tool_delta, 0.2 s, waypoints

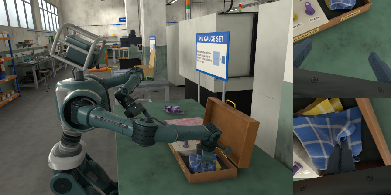R 236 582 947, -6 92 38, -17 37 -91, 3. L -23 447 1108, 58 74 -33, -51 2 -86, 110. Base. Camera 634, -1 26 97, 100 5 0

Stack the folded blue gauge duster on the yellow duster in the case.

R500500500500500500520 L500500500 B500500500
